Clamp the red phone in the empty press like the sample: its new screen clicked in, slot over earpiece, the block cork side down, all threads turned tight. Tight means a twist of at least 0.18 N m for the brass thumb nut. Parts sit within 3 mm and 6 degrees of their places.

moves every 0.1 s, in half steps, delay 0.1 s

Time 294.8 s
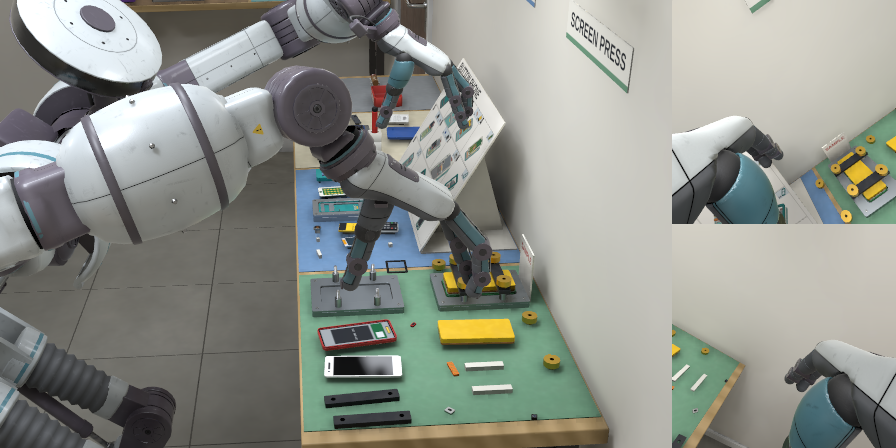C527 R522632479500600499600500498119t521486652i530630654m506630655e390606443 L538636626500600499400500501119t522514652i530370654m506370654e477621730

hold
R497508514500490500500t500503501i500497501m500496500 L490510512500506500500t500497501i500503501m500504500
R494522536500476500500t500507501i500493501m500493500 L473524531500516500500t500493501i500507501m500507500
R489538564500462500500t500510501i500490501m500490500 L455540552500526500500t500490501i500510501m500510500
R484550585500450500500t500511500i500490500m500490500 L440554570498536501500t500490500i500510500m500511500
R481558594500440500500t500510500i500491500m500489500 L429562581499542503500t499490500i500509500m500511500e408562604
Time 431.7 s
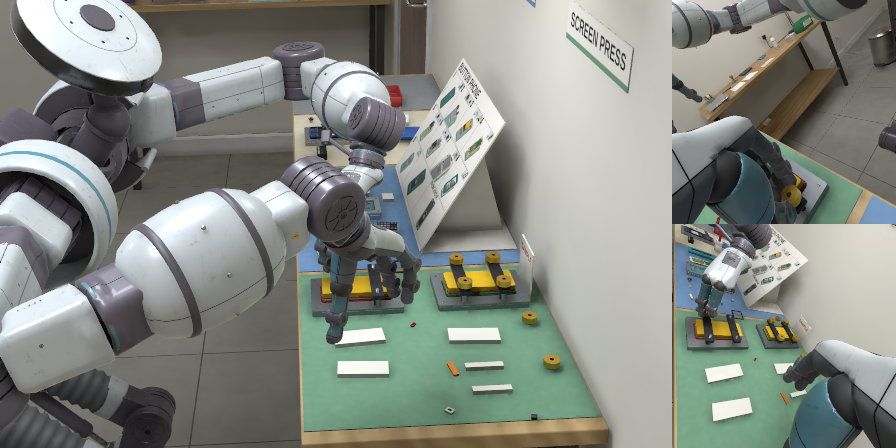C527 R510668518500600500567500575119t521486652i533630654m509630654e402635437 L500693602498600494540506591010t520459652i533422656m509436652e479646734

Li496527489m500499500
hold
hold
Lt507478493i498523491m500496502
Lt506484495i499519493
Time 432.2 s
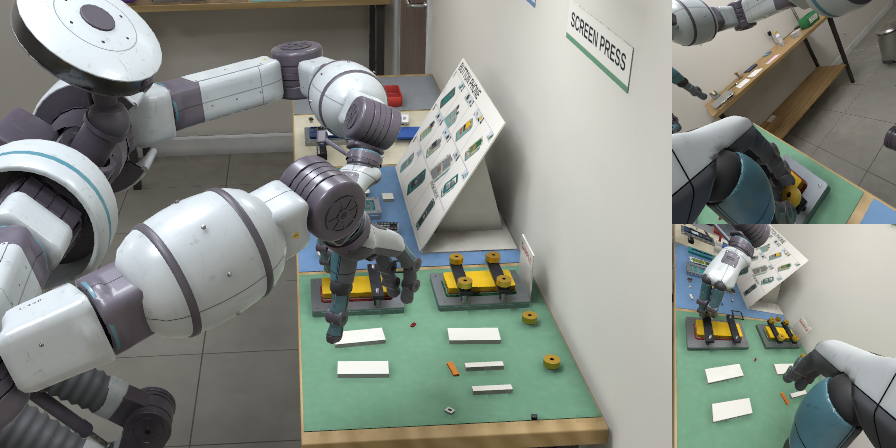C527 R510668519500600500567500575119t521486652i533630654m509630654e402635436 L500693602499600494536506593010t520459652i533422656m508436652e478646734

Lt502493498i499508498m500498501
Lt499500500i499500500m500501499
Li499499500
Lt500500499i499499500m500500499
Li499499500
Lt501501500i499498500m500498500
Lt501505500i499495499m500491501
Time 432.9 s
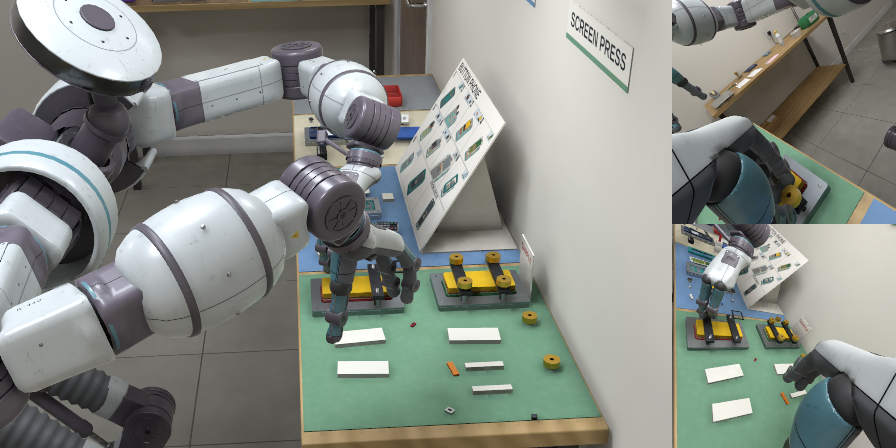C527 R510668518500600500567500575119t521486652i533630654m509630654e402635436 L500693602499600494536506593015t519461652i532419656m508433652e478646734

Lt502509501i500495499m501484502
Lt502507501i501498499m501481502
Lt501502500m501491501
Li501502499m500498501
hold
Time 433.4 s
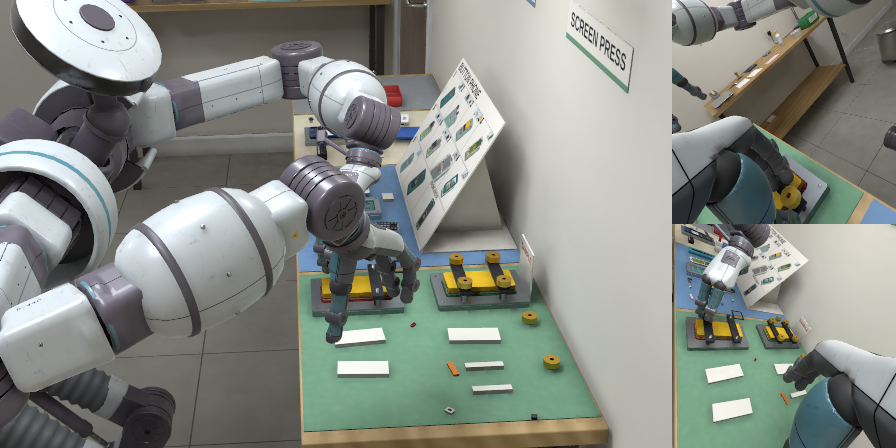C527 R510668519500600500567500575119t521486652i533630654m509630654e402635436 L500693602499600494536506593032t521468653i533416655m509415654e478646734

L500488500501490502500
L500474500503478503500m500501500
L498476501503460503500t500500501e480458520
L496490501501442502500e467456533
L494498502500434500500e464456536
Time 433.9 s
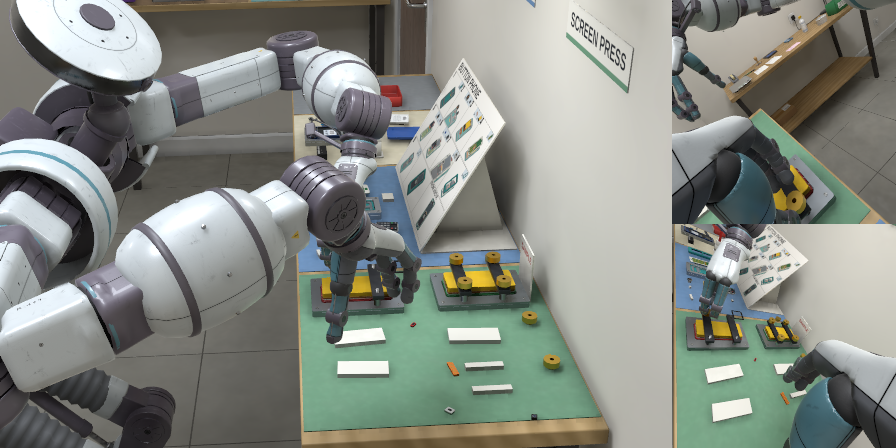C527 R510668518500600500567500575119t521486652i533630654m509630654e402635436 L499689602499600495508505600031t521468653i533417654m509417654e474639738

L494500502499434498500
L496498501499436498500
L496500501499436498500e488476507
L496508499499444498500e503504501
Re500498500 L497520499499460498500e509522495
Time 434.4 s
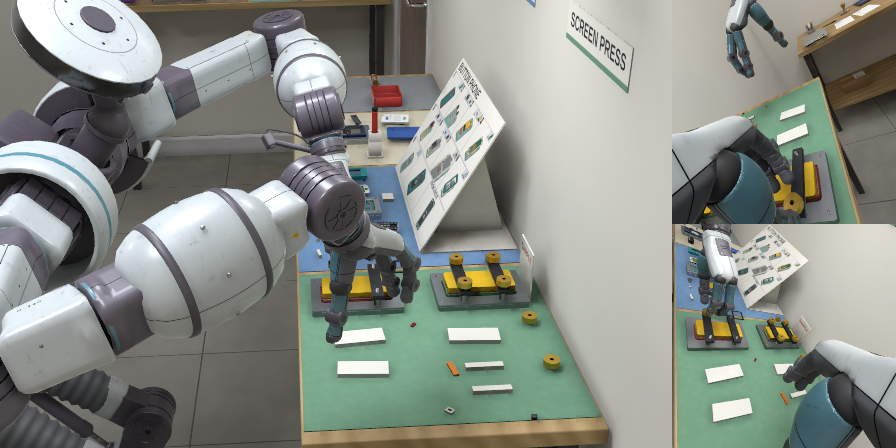C527 R510668518500600500567500575119t521486652i533630654m509630654e402635436 L498689602502600495451505587031t521468654i533417654m509417654e470632742

L498530501500478500500e508518493
Le503510501
L500504500
hold
hold
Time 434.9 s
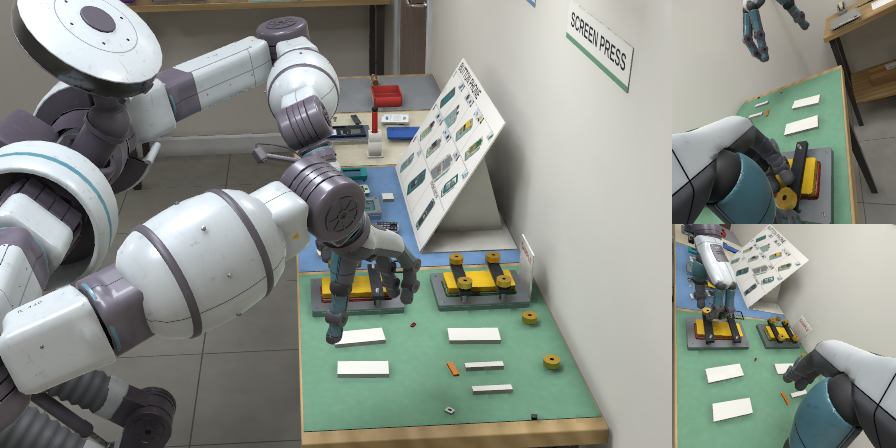C527 R510668519500600500567500575119t521486652i533630654m509630654e402636437 L498693602502600495443505582031t521468654i533417654m509417654e471635741

hold
Lt500498500m500501500
Lt500494500i500503500m500504500
Lt500494500i500504500m500505500
Lt500494500m500505500
Lt500500499i500504500m500505500
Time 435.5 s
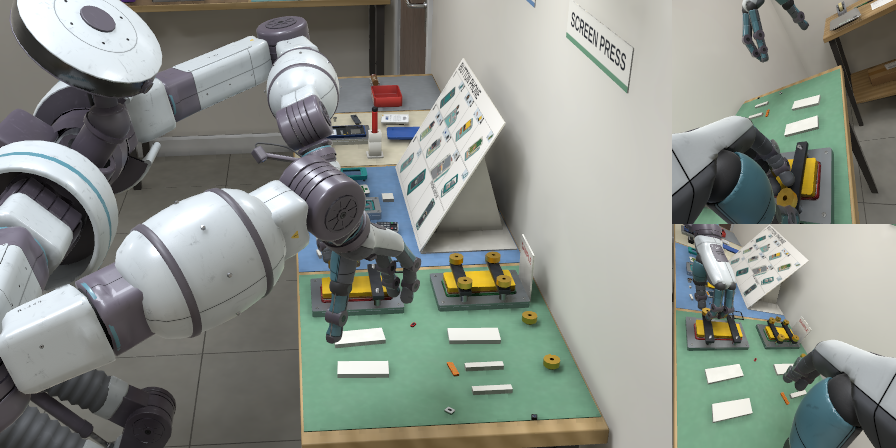C527 R510668519500600500567500575119t521486652i533630654m509630654e402636437 L498693603502600495443505582022t521463654i533420654m509422654e471635741

Lt500500499i500504500m500505500
Li500504500m500501500
Li500504500m500499500
Lt501491498i500502499m500505498
Lt502481495i499506498m499510496
Lt502481495i499507497
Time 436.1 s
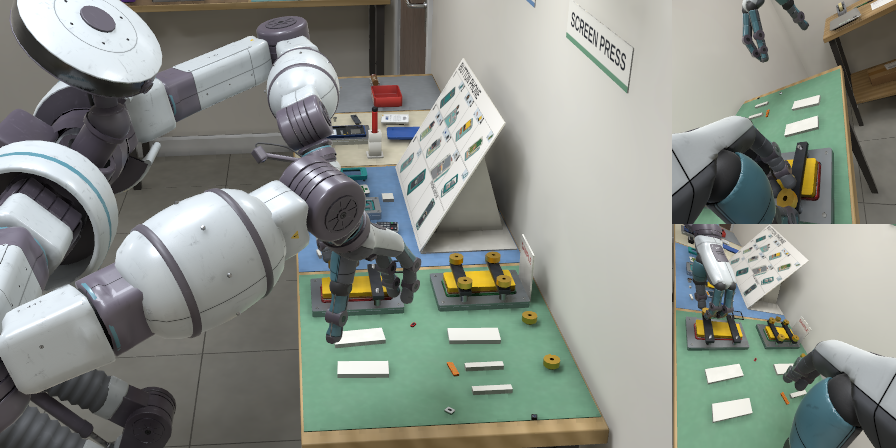C527 R510668519500600500567500575119t521486652i533630654m509630654e402636437 L498693602502600495443505582018t521463653i534424654m509425654e471635741

L500500500t502480494i499508497m499510496
Li499509497
Lt502480494i498509497
Lt503478493i498510497m500510496
Lt502479493
Li498509497m500509496
L499500498500504500500t503476492i498511496m499511495
L499500498500516500500t503473491i498513496m499512495
L500500500500528500500t503471489i498514495m499513494
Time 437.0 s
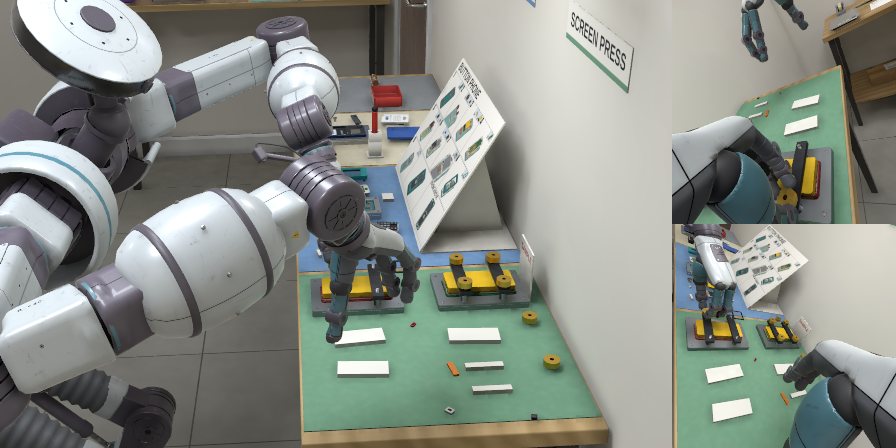C527 R510668519500600500567500575119t521486652i533630654m509630654e402636437 L498693603502600495446505584015t521461653i534425654m509427654e470635742

L500500500500536500500
L499500498500536500500t501475491i497513495m500511495
L499500498500536500500t500473490i497514495m500512495
L499500498500536500500t499472490i497515495m500511495
L499500498498538501500
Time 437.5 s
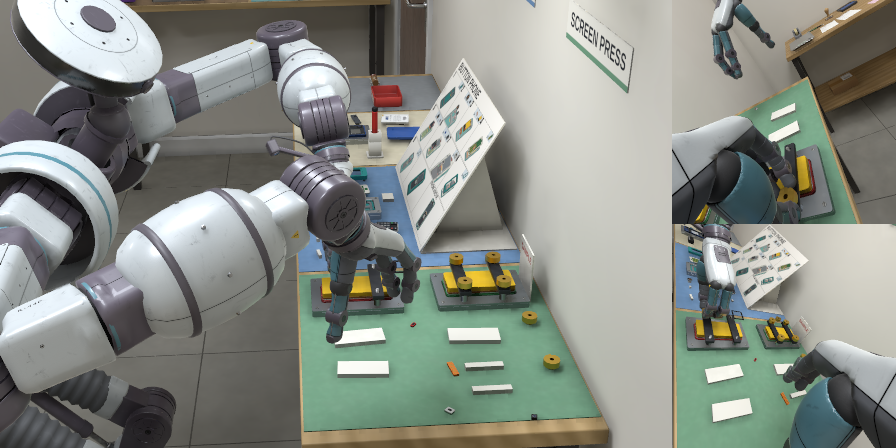C527 R510668519500600500567500575119t521486652i533630654m509630654e402636436 L499693603501600495475505597014t526460653i533424654m508428654e471639742

L497500499499534503500t496472489
L497500499501524502500
L499500498500516500500
L500500500500514500500t493473490
L500500500500514500500
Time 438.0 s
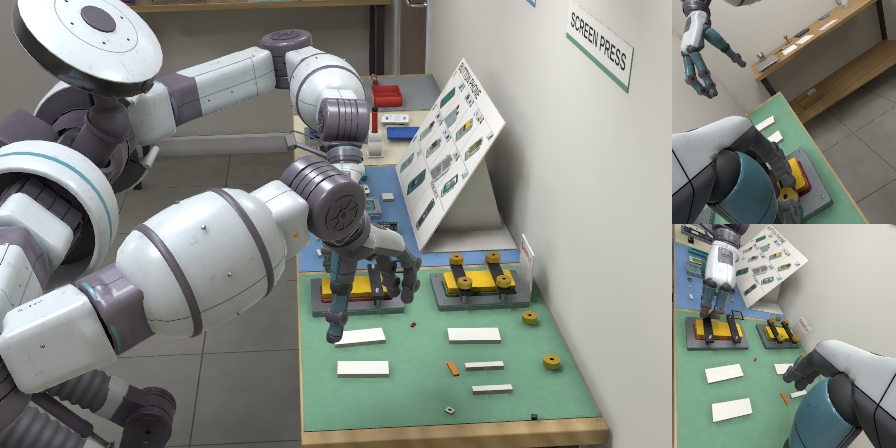C527 R510668519500600500567500575119t521486652i533630654m509630654e402636437 L499693603500600495498505600013t528460653i533424654m508429653e473643740

L499500498500514500500t491473490i498516494
L499500498500512500500
L499500498500512500500t489473489m500509496
L500500500500498500500
hold
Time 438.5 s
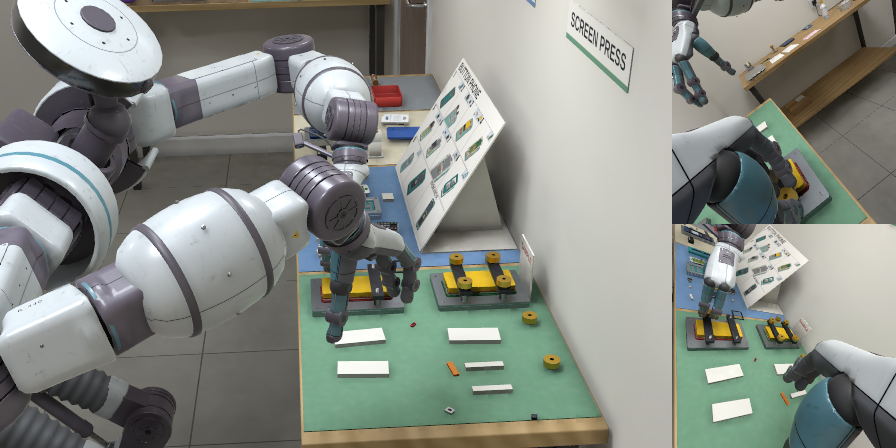C527 R510668519500600500567500575119t521486652i533630654m509630654e402636437 L499693603499600495507505600013t529460653i535425654m508429653e473644740

Lt488473489i497514495
hold
Lt487474490
hold
hold
hold
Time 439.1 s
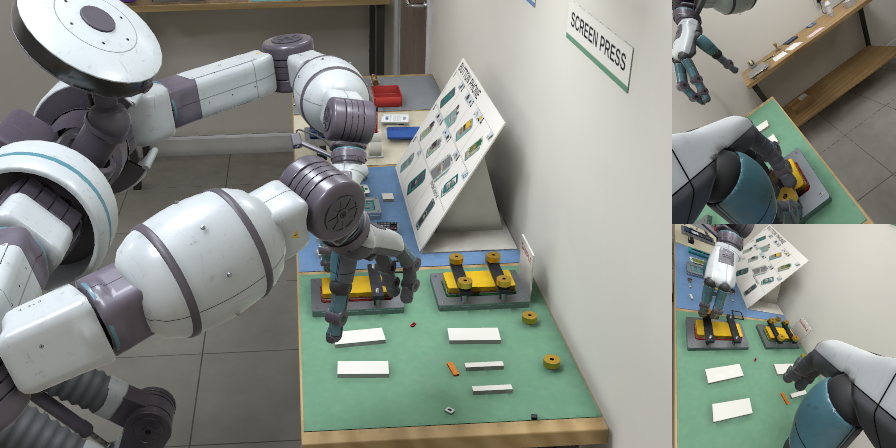C527 R510668519500600500567500575119t521486652i533630654m509630654e402636436 L499693603499600495504505600012t517459652i535424654m508429654e473644740

Lt506479493i496516494
Lt516485495i497513495m500509495
Lt515490498i497515495m499511495
Lt514492498m499511495
Lt513491498
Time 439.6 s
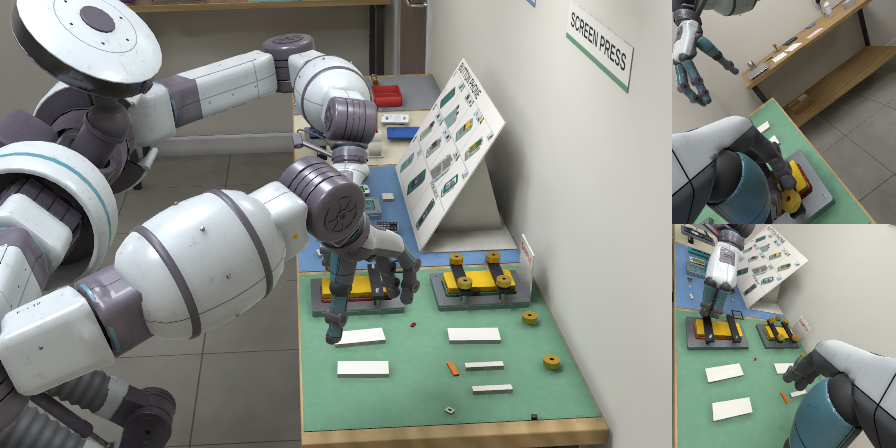C527 R510668518500600500567500574119t521486652i533630654m509630654e402636436 L499692602500600494504506600000t510440645i534426654m508432653e474644739

Lt513490498i497516495m500512495
hold
Lt513490497i497517495m499513494
Lt513489496m498515493
Li496517494
Lt513488496i496518493
Lm499515492
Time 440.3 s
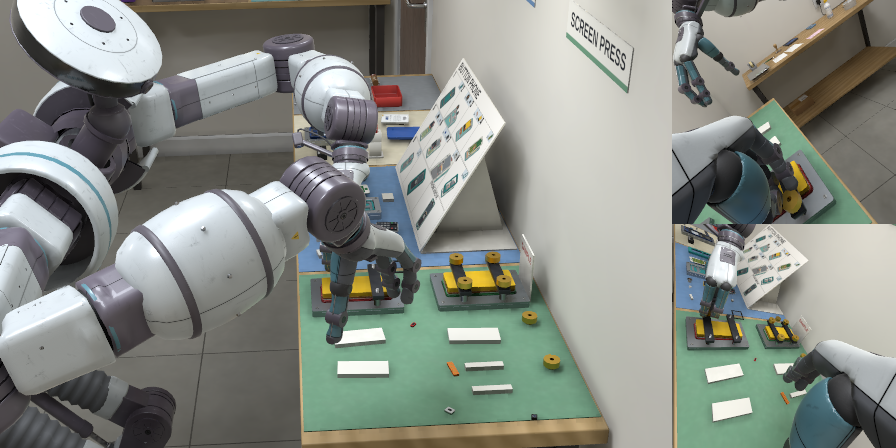C527 R510668518500600500567500575119t521486652i533630654m509630654e402636436 L499692602500600494504506600000t510439646i535428655m509432655e474644740

Lt513487496
hold
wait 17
L499500503500500500500
hold
Lt512487495i495518494m497517491
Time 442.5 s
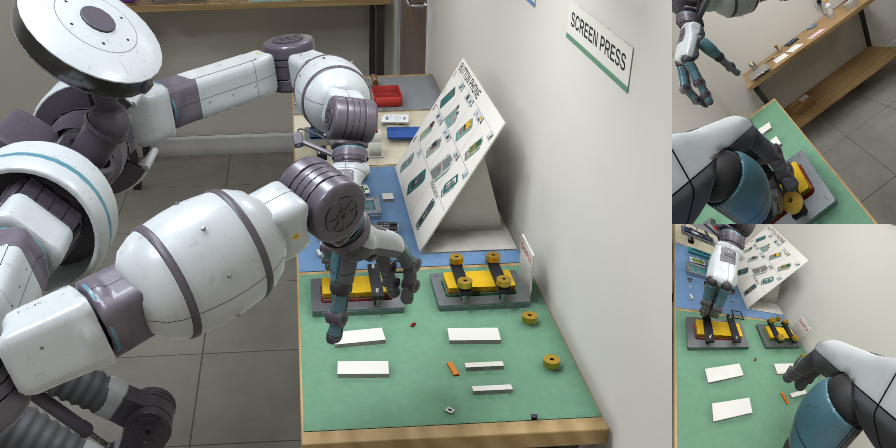C527 R510668518500600500567500575119t521486652i533630654m509630654e402636437 L499691601500600493504507600000t512438647i534434653m511431656e474644739

Lt512490496i497511496m496516491
Lt510490496m496518490
Lt509489496i498510496m496519490
L500508506t509489495m497519490
Lt508497498i498505497m496513493
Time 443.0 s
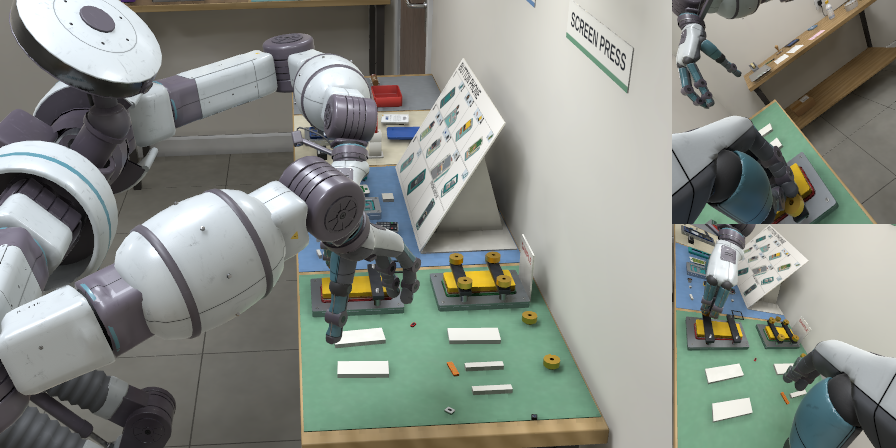C527 R510668518500600500567500575119t521486652i533630654m509630654e402636436 L499691601500600493504507600000t515437646i533436653m510429657e474644739

Lt506514503i500493500m499498498
Lt504528505i502482502m500486501
Lt504530506i501485502m500486501
Lt503530506i501484501m500490499
L501508504t502529507i500494500
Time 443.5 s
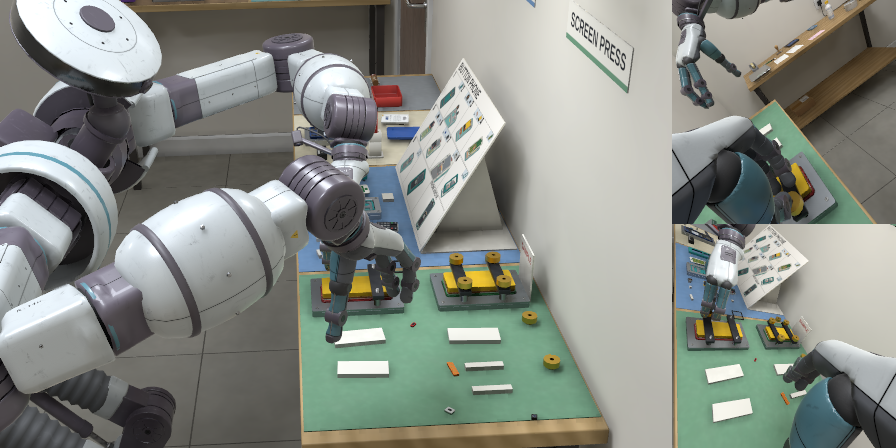C527 R510668518500600500567500574119t521486652i533630654m509630654e402636436 L499691601500600493504507600012t521450647i534418654m509416657e474644739

Lt502530507i500498500m500500498
L500508511t502532507
L500492513503500501500t502536507
L504474516503496501500t501535505i500499500m500499500
L533456516503476501500t499500500
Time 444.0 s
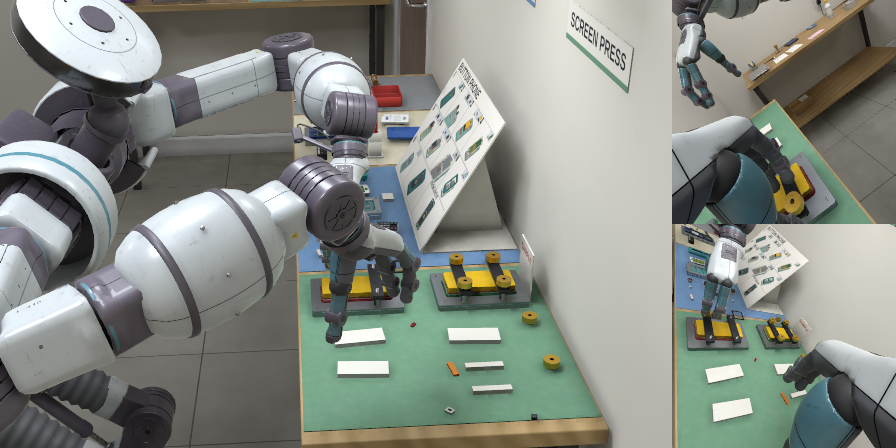C527 R510668519500600500567500575119t521486652i533630654m509630654e402636437 L500688603500600494503506600049t523486655i534416654m509416655e473642740

L571454519503452501500t498485499e484452510
L599466526502436499500t498483499
L613480531504428499500t499490499
L618490534504424499500e499462492
L620492531502422499500e507460483
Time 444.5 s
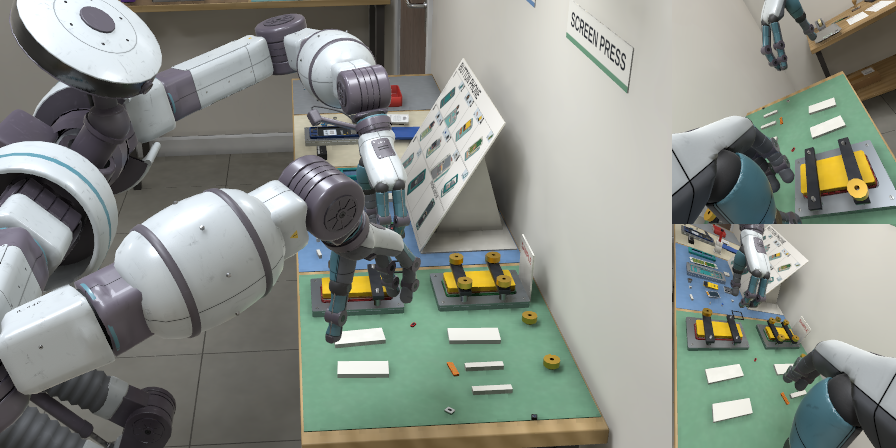C527 R510668519500600500567500575119t521486652i533630654m509630654e402636437 L525680610500600497447503585034t521469653i534415654m509415655e471631740

L619498529502422499500
L619504529504424499500
L620512533504424499500e532480454
L620512531504422499500e539480443
L612522528504428499500e542492440
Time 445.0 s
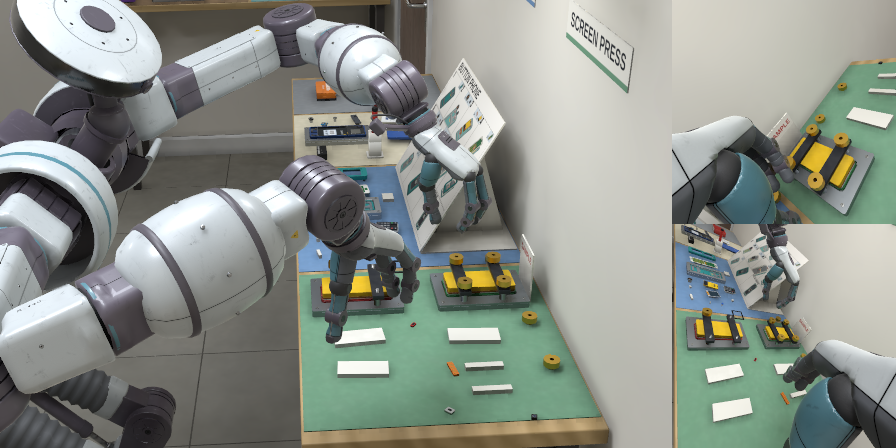C527 R510668519499600500567500575119t521486652i533630654m509630654e402636437 L557681619499600499404500529034t521469653i534415654m509415655e478625730

L598534524504436499500e543502438
L566552519504456499500e531512457
L531564508503480497500e520524478
L508564504e511528494
L501550502501498497500e506522498
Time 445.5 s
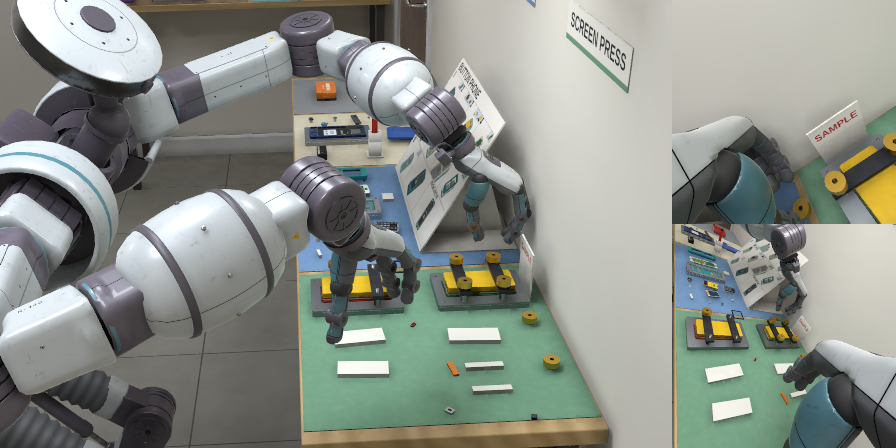C527 R510668519500600500567500575119t521486652i533630654m509630654e402636436 L572694623499600500400499496034t521469653i534415654m509415655e485629720

L500528500e502508499
L499512498e503504497
hold
hold
hold
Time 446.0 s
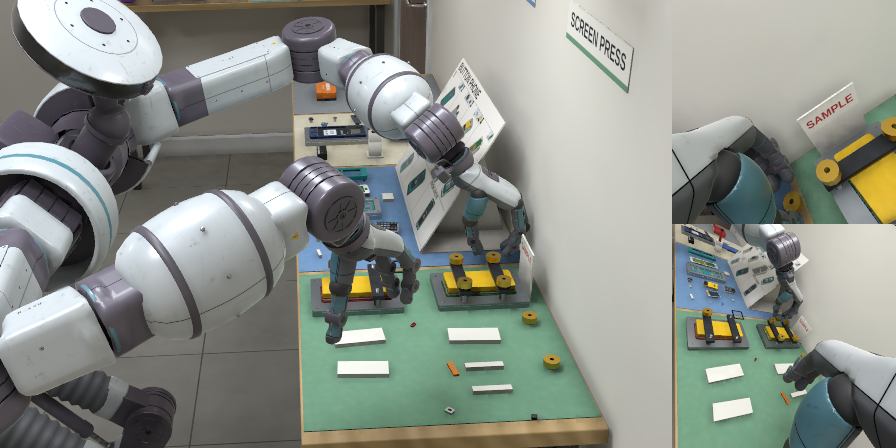C527 R510668518500600500567500575119t521486652i533630654m509630654e402636436 L573698623500600500400500495034t521469653i534415654m509415655e486631720

hold
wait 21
L500502500
L500506500
L499510498
L499512498
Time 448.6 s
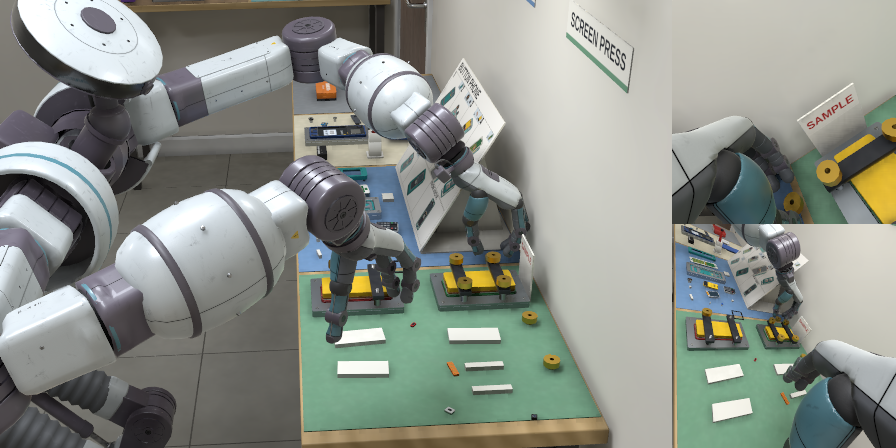C527 R510668519500600500567500575119t521486652i533630654m509630654e402636437 L572699623500600500400500495034t521469653i534415654m509415655e486632720

L500510500
L500510500
L500510500
L500510500
L500510500
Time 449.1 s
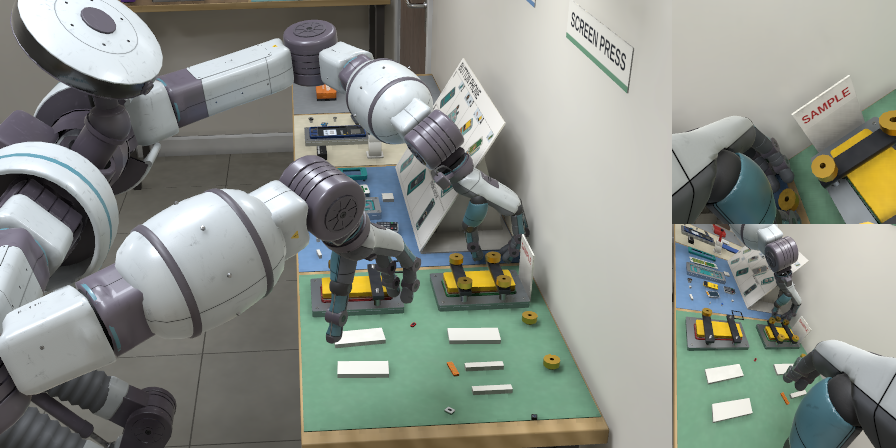C527 R510668519500600500567500575119t521486652i533630654m509630654e402636437 L572702623500600500400500495034t521469653i534415654m509415655e486633720

L500510500
L500512500
L500500500
hold
hold
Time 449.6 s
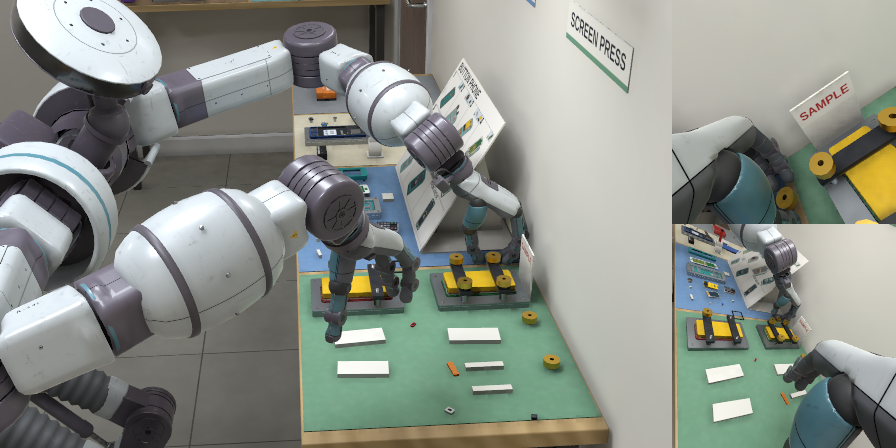C527 R510668519500600500567500575119t521486652i533630654m509630654e402636437 L572702623500600500400500495034t521469653i534415654m509415655e487634720

hold
hold
hold
Lt500498500i500503500m500504500
Lt500496500i500504500m500506500
Lt500496500i500505500
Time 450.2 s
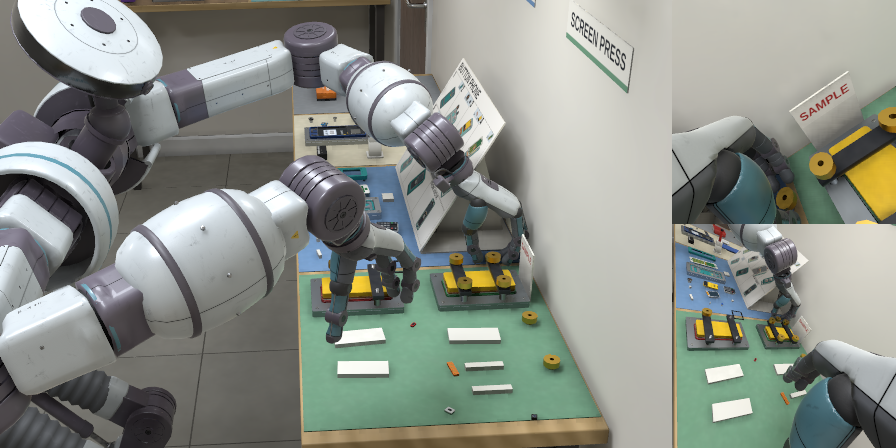C527 R510668519500600500567500575119t521486652i533630654m509630654e402636437 L572703623500600500400500495029t521467653i534418654m509418655e487634720

Lt500495500i500505500m500506500
Lt500496500i500505500m500506500
Lt500495500i500505500m500506500
Lt500498500i500505500m500501499
Li499500500m500502499
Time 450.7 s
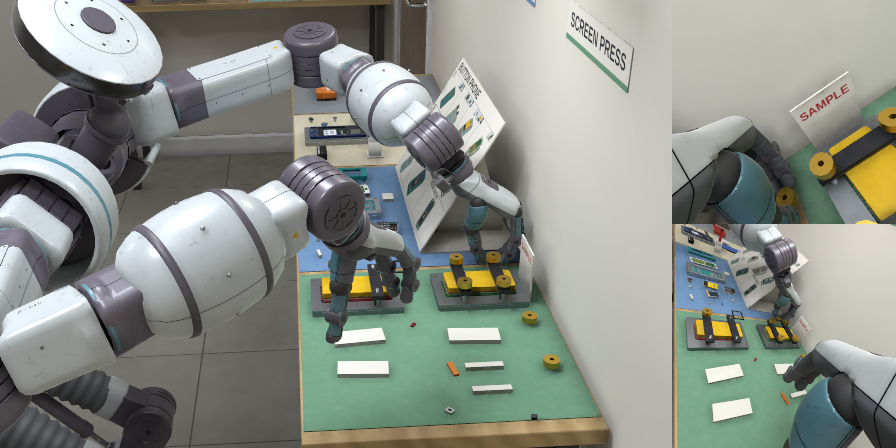C527 R510668519500600500567500575119t521486652i533630654m509630654e402636437 L572702623500600500400500495019t522463654i534424655m509425655e486634720

Lt500495498i499501499m500503498
Lt500491497i499503498m500505498
Lt500490497i499505498m500506498
hold
hold
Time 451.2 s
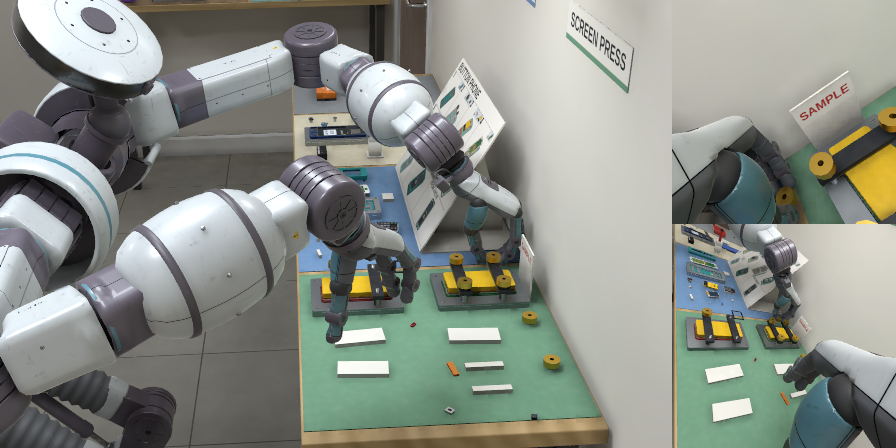C527 R510668519500600500567500575119t521486652i533630654m509630654e402636437 L572703623500600500400500495017t522462653i533424654m509426655e487634720

Lt500490498
hold
hold
hold
hold
L500478500
